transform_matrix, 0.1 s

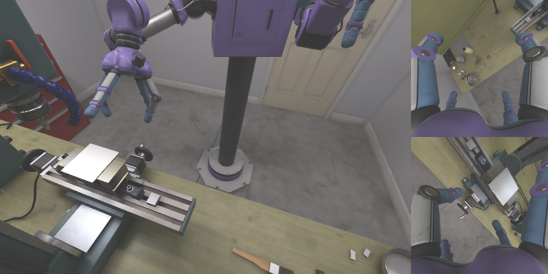R 571 -466 274, 51 -13 -85, -24 -97 0, 106, tips 0 -63 179, 145 0 159, 0 63 179, -146 0 158. L 741 -4 578, 57 -22 -79, -34 -94 1, 195, tips 0 110 179, 110 0 179, 0 -110 179, -110 0 179. Camera 1011 -259 619, -70 4 -71, 5 100 2
right matrix: 0.823 -0.242 0.515 0.571 -0.205 -0.970 -0.127 -0.466 0.530 -0.001 -0.848 0.274; gripper: 0.106; thumb: 0.000 -0.063 0.179; index: 0.145 0.000 0.159; middle: 0.000 0.063 0.179; ring: -0.146 0.000 0.158
left matrix: 0.746 -0.339 0.574 0.741 -0.259 -0.941 -0.219 -0.004 0.614 0.015 -0.789 0.578; gripper: 0.195; thumb: 0.000 0.110 0.179; index: 0.110 0.000 0.179; middle: 0.000 -0.110 0.179; ring: -0.110 0.000 0.179

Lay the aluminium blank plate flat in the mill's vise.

done
